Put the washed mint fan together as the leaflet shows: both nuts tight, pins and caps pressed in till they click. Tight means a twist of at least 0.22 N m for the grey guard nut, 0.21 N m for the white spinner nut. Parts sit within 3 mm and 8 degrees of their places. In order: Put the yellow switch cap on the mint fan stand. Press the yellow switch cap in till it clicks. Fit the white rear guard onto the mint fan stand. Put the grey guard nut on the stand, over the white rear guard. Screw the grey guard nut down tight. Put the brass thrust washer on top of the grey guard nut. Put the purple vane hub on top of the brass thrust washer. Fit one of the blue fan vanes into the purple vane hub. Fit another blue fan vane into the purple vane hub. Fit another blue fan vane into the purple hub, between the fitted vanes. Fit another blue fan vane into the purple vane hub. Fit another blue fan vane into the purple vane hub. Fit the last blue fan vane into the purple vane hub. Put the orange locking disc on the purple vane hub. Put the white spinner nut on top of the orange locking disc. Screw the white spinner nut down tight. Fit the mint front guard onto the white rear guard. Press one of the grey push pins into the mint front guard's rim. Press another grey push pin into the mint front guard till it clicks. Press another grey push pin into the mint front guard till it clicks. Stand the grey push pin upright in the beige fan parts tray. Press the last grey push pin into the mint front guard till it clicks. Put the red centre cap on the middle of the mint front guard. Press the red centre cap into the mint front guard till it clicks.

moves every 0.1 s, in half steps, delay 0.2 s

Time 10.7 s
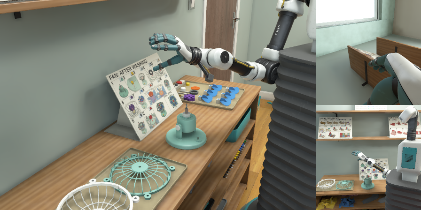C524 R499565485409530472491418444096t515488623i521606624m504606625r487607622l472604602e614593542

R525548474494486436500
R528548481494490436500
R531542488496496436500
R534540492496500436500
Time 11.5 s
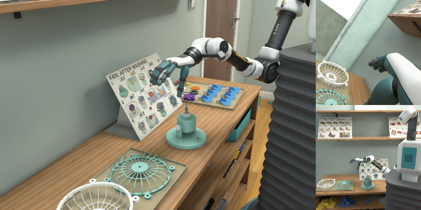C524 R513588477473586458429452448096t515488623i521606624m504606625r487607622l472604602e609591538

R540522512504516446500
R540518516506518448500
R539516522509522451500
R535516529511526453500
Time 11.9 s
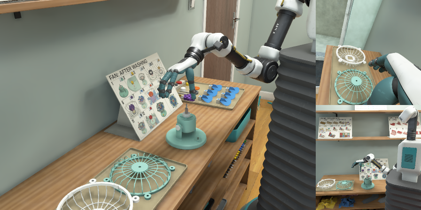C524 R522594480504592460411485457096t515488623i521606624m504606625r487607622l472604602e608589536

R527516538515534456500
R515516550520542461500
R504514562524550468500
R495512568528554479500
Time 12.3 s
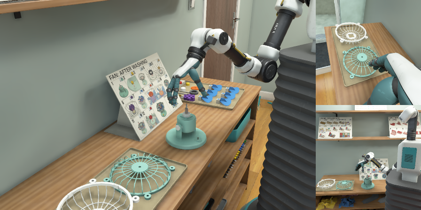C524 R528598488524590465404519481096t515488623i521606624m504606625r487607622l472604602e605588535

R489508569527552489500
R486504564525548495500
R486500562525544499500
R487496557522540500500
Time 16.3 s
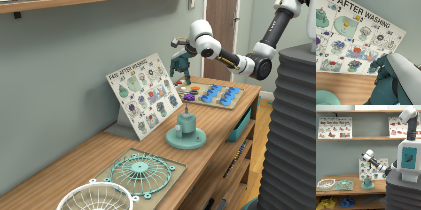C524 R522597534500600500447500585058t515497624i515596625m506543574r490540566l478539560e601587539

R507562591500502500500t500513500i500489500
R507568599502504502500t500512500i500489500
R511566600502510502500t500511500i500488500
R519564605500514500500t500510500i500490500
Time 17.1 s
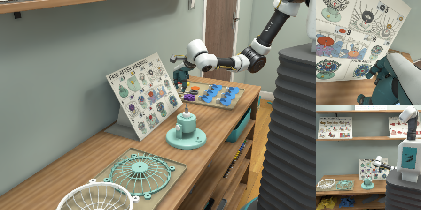C524 R527623575500600500460500592019t515523624i516569625m506543574r490540566l478539559e611588583

R524526621502516500500t499499500i499503500m500500501r500500501l501500500
R522520620502514500500m500500501r500500501
R522514620500514500500l500500501
R521510622500512500500i500502501
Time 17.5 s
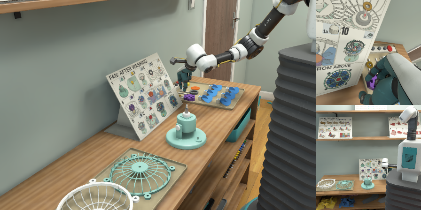C524 R532630600500600500472500596017t515524624i515568625m506543574r490540566l479539559e614573608

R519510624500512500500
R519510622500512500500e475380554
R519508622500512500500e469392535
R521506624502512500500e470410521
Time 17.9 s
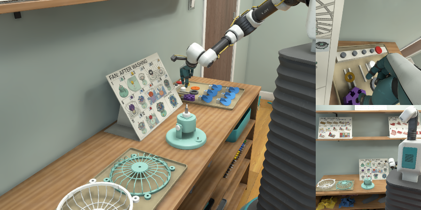C524 R537634626500600500481500598019t515523624i515571626m506543574r490540566l479539560e610547626

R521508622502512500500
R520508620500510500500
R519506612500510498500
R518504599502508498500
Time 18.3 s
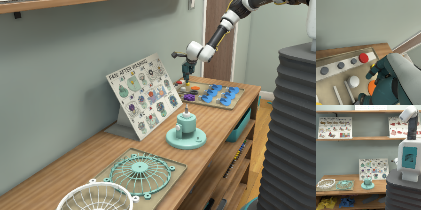C524 R541637652499600500489500599019t515523624i515571626m506543574r490540566l479539560e606534629

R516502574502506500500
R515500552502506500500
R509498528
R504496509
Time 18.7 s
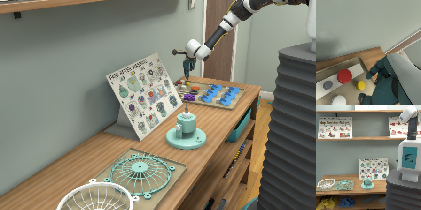C524 R544638670500600500494500600019t515523624i515571626m506543574r490540566l479539560e610540629

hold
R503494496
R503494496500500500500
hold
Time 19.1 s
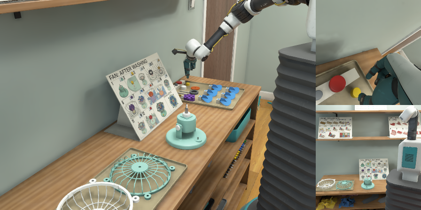C524 R544639672500600500495500600019t515523624i515571626m506543574r490540566l479539560e610541628

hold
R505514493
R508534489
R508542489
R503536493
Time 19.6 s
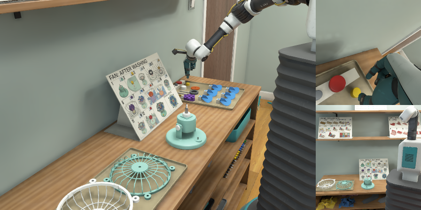C524 R545643671500600500495500600019t515523624i515571626m506543574r490540566l479539560e612547627

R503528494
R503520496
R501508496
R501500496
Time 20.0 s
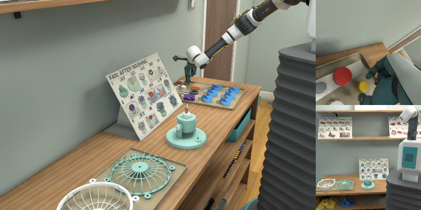C524 R546649670500600500495500600019t515523624i515571626m506543574r490540566l479539560e613558621

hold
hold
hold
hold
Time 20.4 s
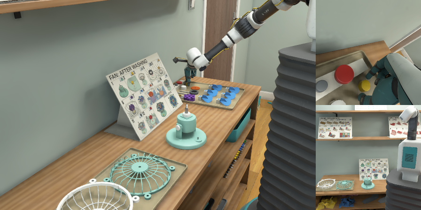C524 R546650670500600500495500600019t515523624i515571626m506543574r490540566l479539560e613559620

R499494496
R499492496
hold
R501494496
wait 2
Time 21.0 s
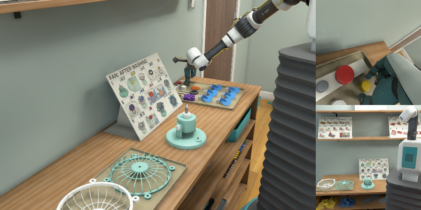C524 R545650670500600500495500600019t515523624i515571626m506543574r490540566l479539560e613559620

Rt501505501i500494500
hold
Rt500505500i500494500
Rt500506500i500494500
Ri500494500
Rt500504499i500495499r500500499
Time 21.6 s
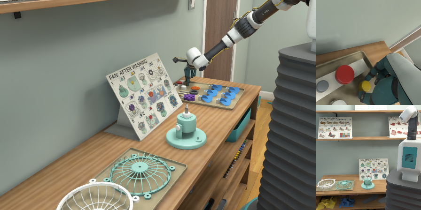C524 R545650670500600500495500600011t515528625i515565626m506543574r490540566l479539560e613559620

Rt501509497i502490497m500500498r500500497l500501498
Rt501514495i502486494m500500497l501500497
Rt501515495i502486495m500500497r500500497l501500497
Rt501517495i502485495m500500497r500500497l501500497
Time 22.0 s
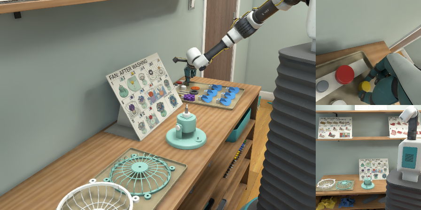C524 R545650670500600500495500600009t515529625i516563626m506544573r490540565l479539559e613559620

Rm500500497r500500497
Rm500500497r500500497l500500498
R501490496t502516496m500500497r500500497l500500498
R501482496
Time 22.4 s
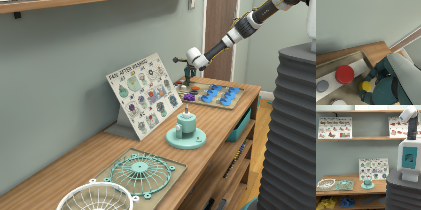C524 R545650670500600500495500600009t515530624i515563625m506544569r491540561l479539555e613559620

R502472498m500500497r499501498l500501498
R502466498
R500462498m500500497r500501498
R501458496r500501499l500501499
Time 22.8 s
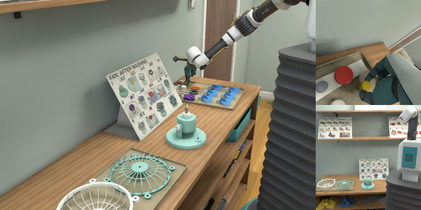C524 R545647670500600500495500600009t515530625i515563625m507544566r490540558l479540553e614553624

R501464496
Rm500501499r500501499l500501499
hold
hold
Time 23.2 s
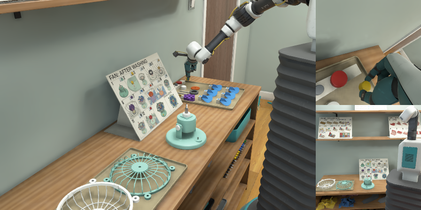C524 R545641670500600500495500600009t515530625i515563625m507544563r490541557l478541551e612543628

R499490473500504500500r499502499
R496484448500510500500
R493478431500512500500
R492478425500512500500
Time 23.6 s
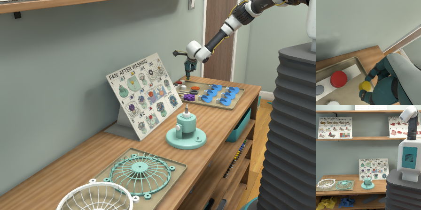C524 R545640665500600500498500600009t515530625i515563625m507545563r490543556l478542551e610542628

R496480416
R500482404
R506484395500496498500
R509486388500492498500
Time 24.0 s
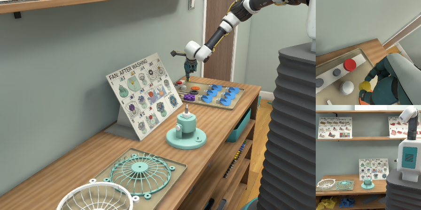C524 R543637651499600500503500600009t515530625i515563625m507545563r490543556l478542551e607537629

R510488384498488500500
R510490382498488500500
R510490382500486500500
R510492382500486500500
